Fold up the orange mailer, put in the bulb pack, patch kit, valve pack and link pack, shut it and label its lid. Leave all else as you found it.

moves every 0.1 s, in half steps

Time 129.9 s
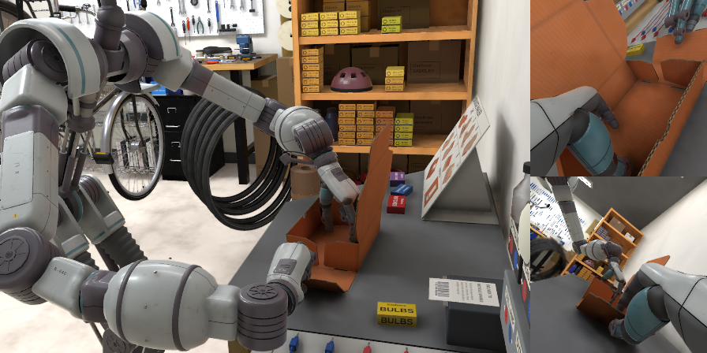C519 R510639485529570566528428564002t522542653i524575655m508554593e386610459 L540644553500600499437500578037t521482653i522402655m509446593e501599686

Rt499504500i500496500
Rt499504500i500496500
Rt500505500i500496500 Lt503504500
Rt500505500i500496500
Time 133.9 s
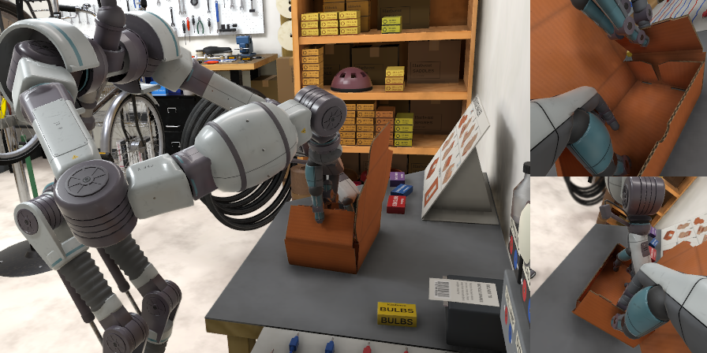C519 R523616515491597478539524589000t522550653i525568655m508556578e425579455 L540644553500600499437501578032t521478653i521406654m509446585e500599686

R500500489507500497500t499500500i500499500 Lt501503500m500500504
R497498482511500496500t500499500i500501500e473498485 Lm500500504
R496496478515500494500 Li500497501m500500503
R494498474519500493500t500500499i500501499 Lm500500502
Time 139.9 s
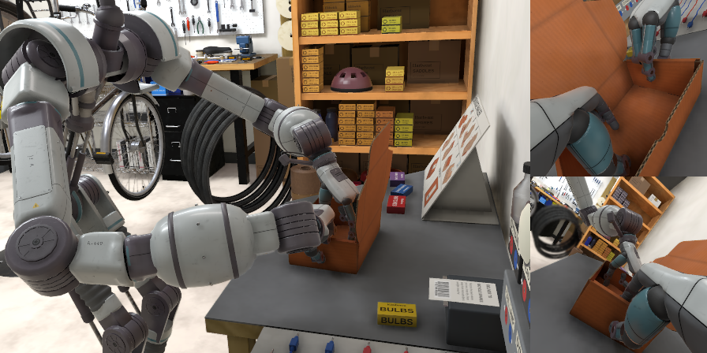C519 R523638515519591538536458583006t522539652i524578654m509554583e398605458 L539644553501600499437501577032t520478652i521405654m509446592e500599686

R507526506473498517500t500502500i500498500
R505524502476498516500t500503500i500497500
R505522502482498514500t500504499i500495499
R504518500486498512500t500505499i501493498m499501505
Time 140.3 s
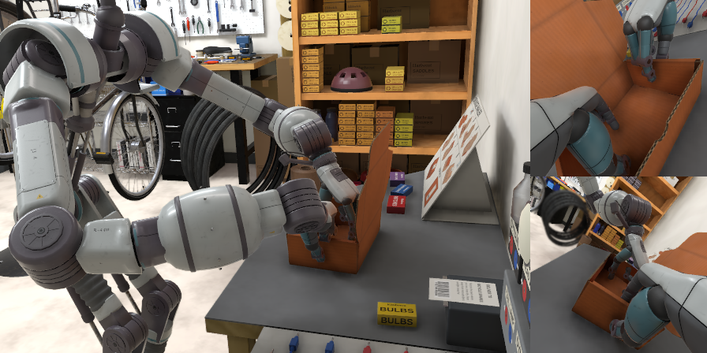C519 R523638515513596525538472588003t522543651i523578654m509553583e402600456 L539644553500600499437501578032t521478652i521405654m509446592e500599686

R504514500487500510500t500505499i501491498
R501510497490500508500t500505499i501491498m500501504
R501508497494500507500t501505499i502490498m500501503
R502508495496498506500t501507498i502488497m500501502
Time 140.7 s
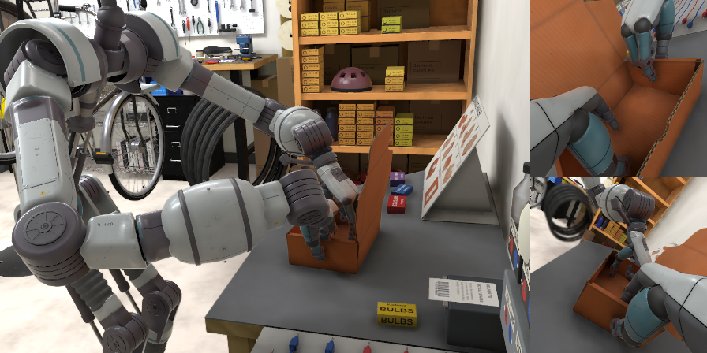C519 R523638514510597521539477589001t522545651i523578654m509554584e403598455 L539644553500600499437501578032t521478652i522406654m509446592e500599687

R503508497t501508498i502487496m500501501
Rt501509497i502487496
Rt501510497i502487496
Rt501511497i502486496m500500501
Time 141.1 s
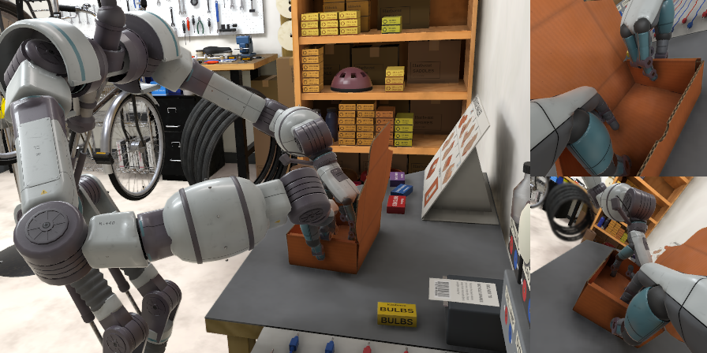C519 R523638514509598520539478590000t522545651i524575654m509555584e404597455 L539644553500600499437501578032t521478652i522406654m509446592e500599687

hold
Rt501513496i502485495m499500500
Rt502514495i503484494
R502514499t502515495i503483495m500500499
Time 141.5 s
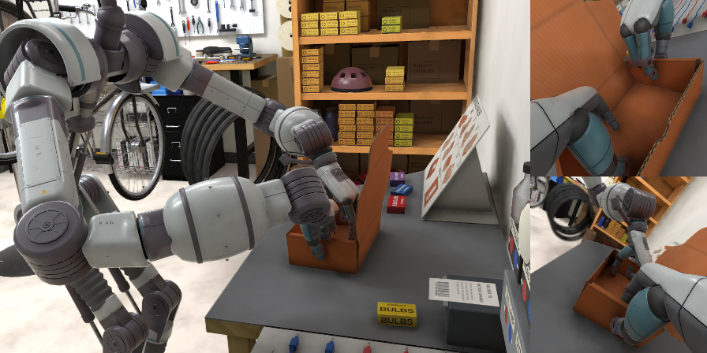C519 R523638514509598519539479590000t522546652i524573654m508555583e404597455 L539644553500600499437501578032t521478652i522406654m509446592e500599686

R504520505t502516494i503483494
R505530507t502517494i503483494
R504540505t502519493i503484494
R503542503i503482493m500500499e500508504
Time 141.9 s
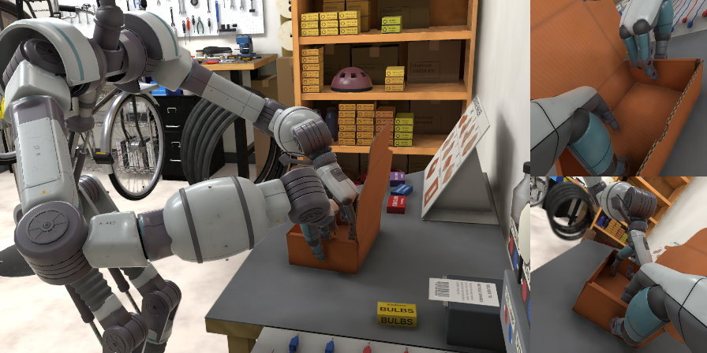C519 R523638515510598519539479590000t522545652i525571653m509556582e404597455 L539644553501600499437501578032t521478652i521405654m509446592e500599686

R503542503
Rt502521492i503481492
hold
Rt502523492i504480492m500499500
Rm500499499
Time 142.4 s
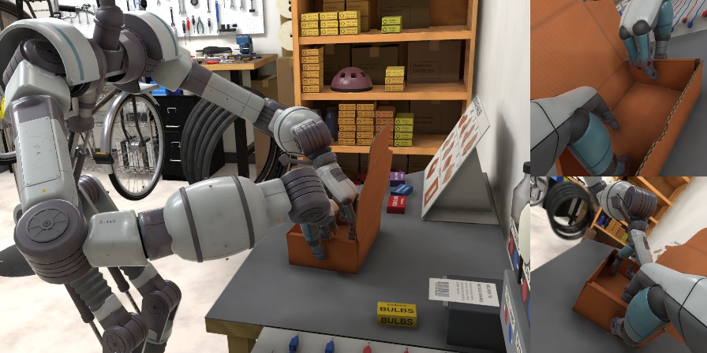C519 R523638515510598519539479590000t522545651i525570653m509556581e405597455 L539644553501600499437501578031t521477652i521405654m509446592e500599686

R503542503t501518494i502485494
R503544503501500504500t501514496i501489496m500499498
R503544503498500505500t500511497i500492497
R503546503494500507500t500508498i501495499
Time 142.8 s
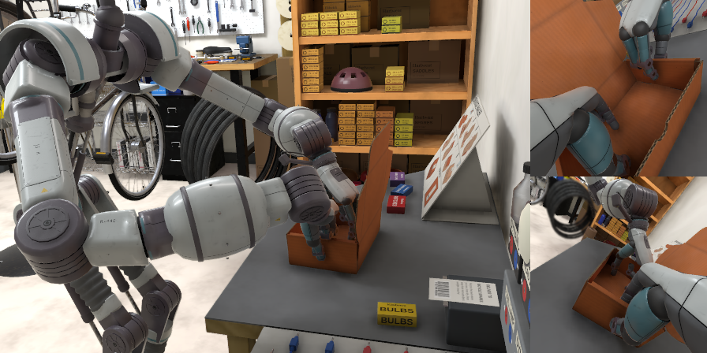C519 R523638515509598517539481590000t523545651i525569653m509557579e405596455 L539644553501600499437501578031t521477652i521405654m509446592e500599686

R503546503490500508500t500507499i501496499
R503546501488500509500t500505499i500497499m500499500
R503546501487500510500t500502500i500499500m500500502
R500544500485500510500t500501499i499501500m500500503
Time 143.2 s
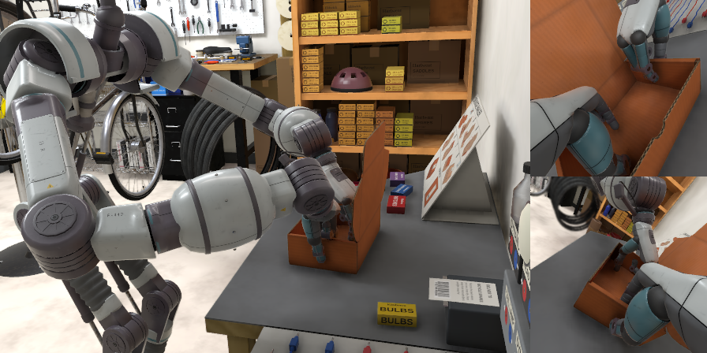C519 R524639515505600508539491591000t522543652i525570653m509557576e408595455 L539644553501600499437501578031t521477652i521405654m509446592e500599686

R499542496487500510500i500501500m500500503
R499540496491500510500t500500499i500501500m500500503
R498540494i500502500m500500503
Rt500499500i499503500
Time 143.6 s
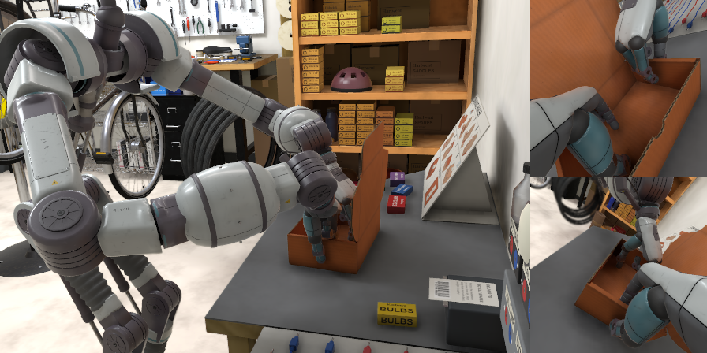C519 R524640515503600502539497592001t522543651i525571653m509556574e411593455 L539644553500600499437501578031t521477652i521405654m509446592e500599686

Rm500500505
Ri500501500
Rt500499500i500499500m500500506
R497514493505500502500m500501507
R496480491511500500500m500501508
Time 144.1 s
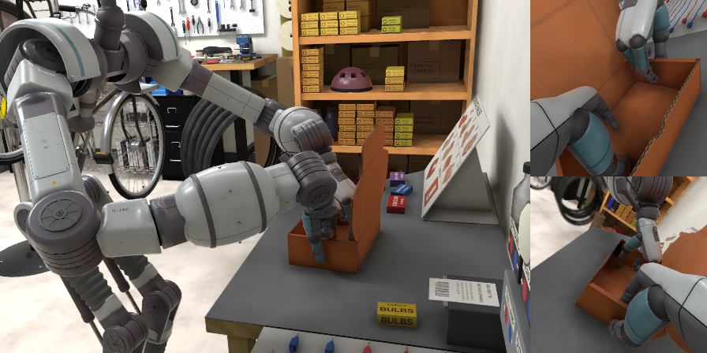C519 R523639515503600503539497592003t522541652i524573653m509557575e410593455 L539644553500600499437501578031t521477652i521405654m509446592e500599686

R496448491516502498500m500501508
R501422491517502495500t499496502i499506502m499500510e486478482
R499422481517500495500t499499502m499498513
R498434462517498495500t499501501m500497509
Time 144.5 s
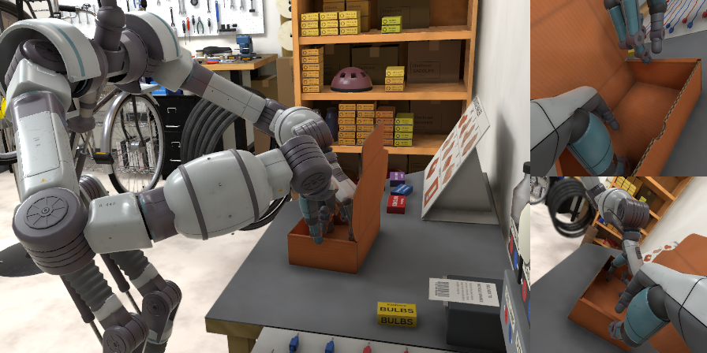C519 R522624513507599515539484591008t522539653i523578655m508555591e407590451 L540644553500600499437501578032t521478652i522406654m509446592e500599686

R502458445522500496500t500505500
R508478441529500493500t500504499i501495499m500499499
R516492442534500493500t499500500i500499500m499500500
R516498442536500492500t500501500i501496500m500501500
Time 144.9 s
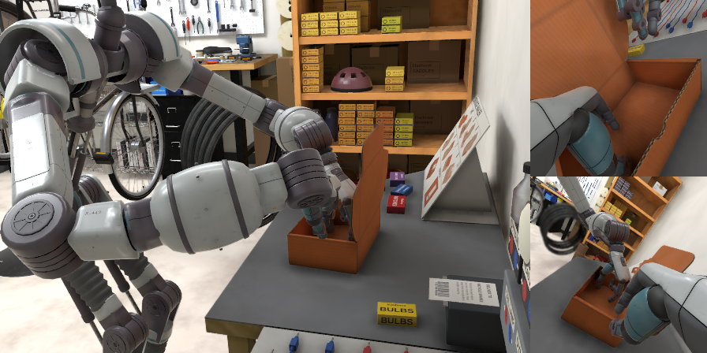C519 R524618502512593534538464585003t521542653i524576655m508554593e403591451 L540644553500600499437501578032t521478652i522406654m509446592e500599686

R517498441538500491500t500499500i500499500m500500501
R516500442538498491500t501504499i501495499m500500498
R516498442536498492500t500501500i500498500m500499500
R518498443535500490500i500499500e519518520
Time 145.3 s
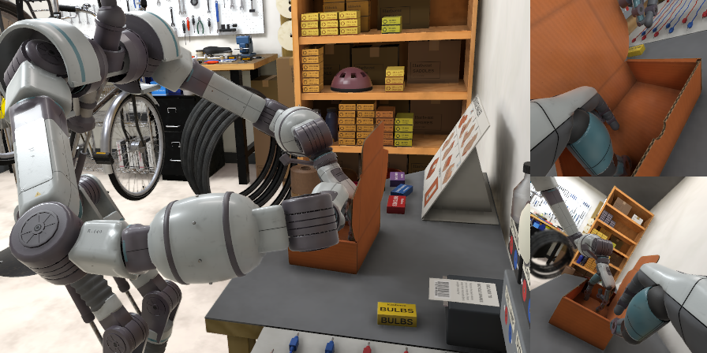C519 R526616493517583554535444575000t522544652i524573654m508554592e404597454 L540644553500600499437501578032t521479652i522406654m509446592e500599686

R529500448531500492500t500503499i500497499m500500499e534512521
R543502451526500494500t500500501i500499500m500501500e555504525
R564504466516500498500t500501500i500498500e579494531
R582502480t500503499i500496499m500500498e595478533
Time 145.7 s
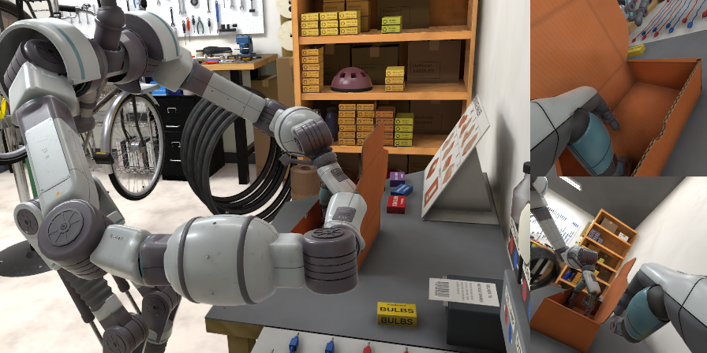C519 R536614483521570569532429563000t522545653i524571654m508555592e413598459 L540644553500600499437501578032t521479652i522406654m509446592e500599686

R579504520t500499500i500501500m500500501e580482533
R559506562e545502527
R516506571e493522509
R474508549497502499500e449530490
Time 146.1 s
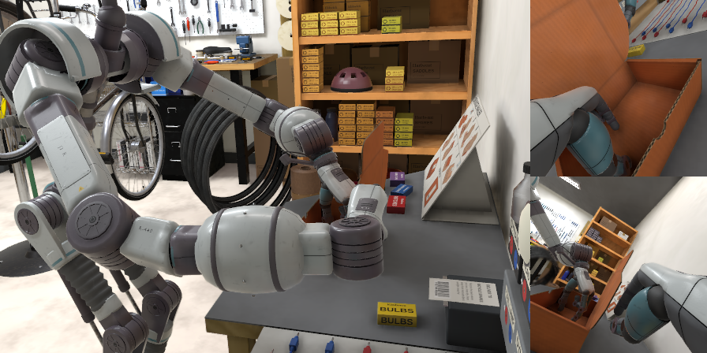C519 R544615494520570568532429563000t521544653i524572654m508555593e424597465 L540644553500600499437501578032t521479652i522406654m509446592e500599686

R448506525497506493500
R439508520496512489500
R443512525495518487500
R448514532493524488500
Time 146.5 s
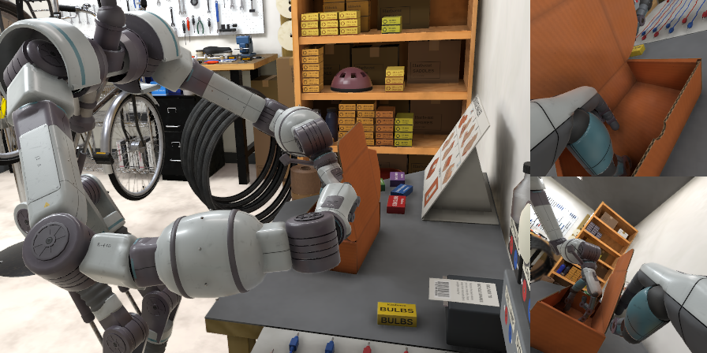C519 R534615497530571564532429563000t521544653i524573655m508555593e405604460 L540644553500600499437501578032t521479652i522406654m509446592e500599687

R460512540493530488500t500501500e384528486
R469508547493534488500t500505499i500497499m500500498e392520487
R482504552494536490500t501508498i501494498m500499496
R494500556494536490500t500498500i500502501m500499500
